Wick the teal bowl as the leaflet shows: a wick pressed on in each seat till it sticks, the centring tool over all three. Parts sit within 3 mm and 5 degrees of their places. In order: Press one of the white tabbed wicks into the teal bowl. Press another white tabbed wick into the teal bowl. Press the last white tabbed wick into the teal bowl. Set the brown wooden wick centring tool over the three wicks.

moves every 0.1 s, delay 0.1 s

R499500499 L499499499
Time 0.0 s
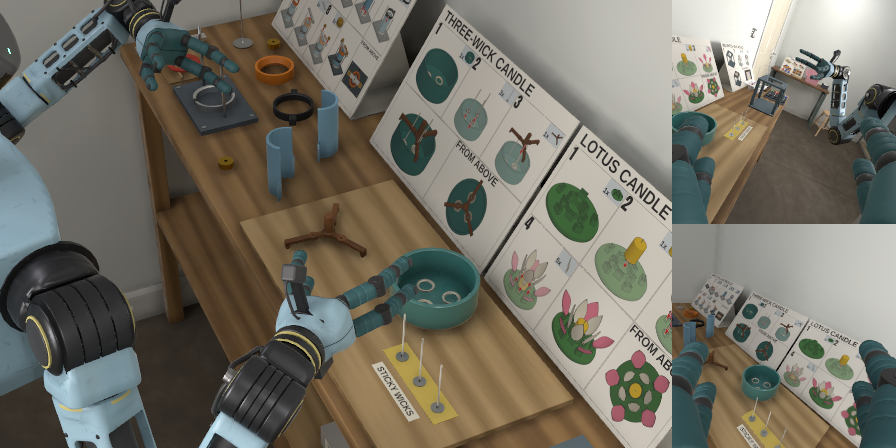C539 R503704484542507591588474461112t519434631i519566631m481566631r481434631e442766438 L444713609554507416423463447112t519566631i519434631m481434631r481566631e357743616

B502495494
B505483480
B510467461
B513455446
L506499493 B515450440
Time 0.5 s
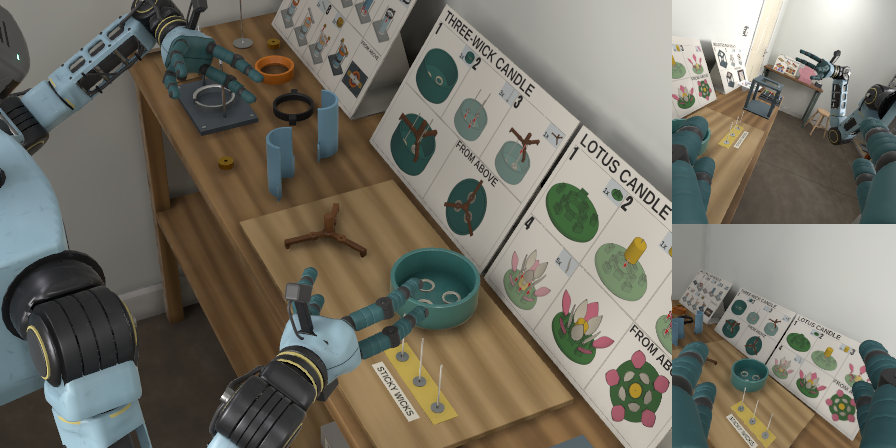C539 R507703471549507587585473455112t519434631i519566631m481566631r481434631e444766431 L458713599548506412419463453112t519566631i519434631m481434631r481566631e369742613

B513452445
B511463457
B506479475
hold
hold
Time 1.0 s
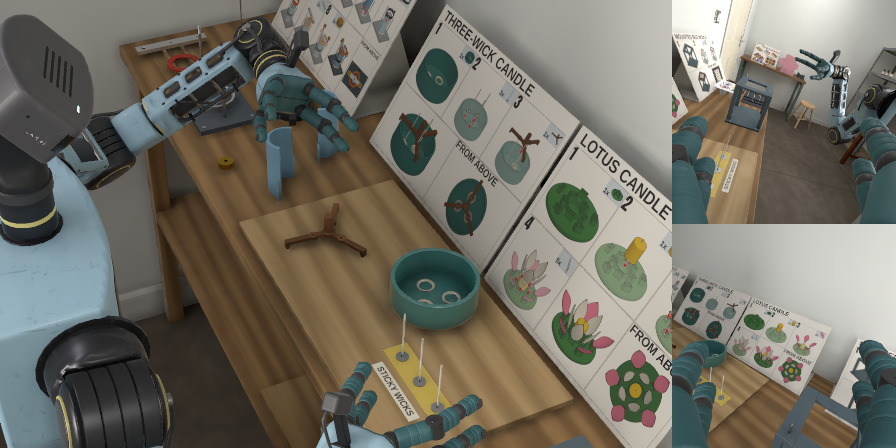C539 R518704437561507579577474442112t519434631i519566631m481566631r481434631e448766407 L488712572534507406413463466112t519566631i519434631m481434631r481566631e404743600

hold
hold
hold
hold
hold
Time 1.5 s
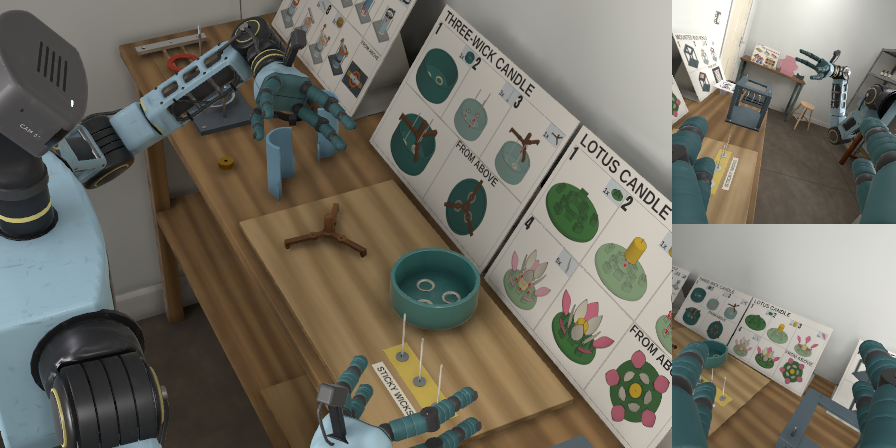C539 R517704439561507579578474442112t519434631i519566631m481566631r481434631e448766407 L487713573534507406414463466112t519566631i519434631m481434631r481566631e404743600

hold
hold
hold
hold
R499501499 L499500499
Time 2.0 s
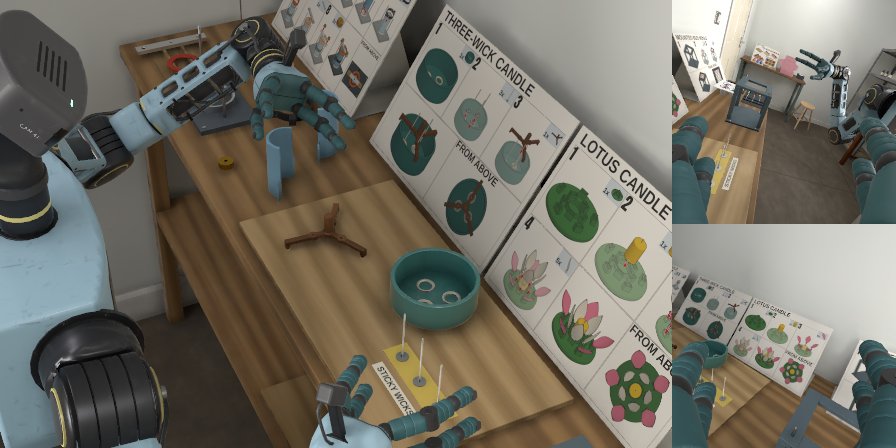C539 R517704439561507579578474443112t519434631i519566631m481566631r481434631e448766407 L487713573534507406414463466112t519566631i519434631m481434631r481566631e404743600

R499505500e500506500 L499505500e500506500
R499514500e500514500 L499514500e501514500
R499523500e500523500 L499523500e500523500
R499527499e501528499 L499527499e501528500
R499525499e501526499 L499525499e501526500
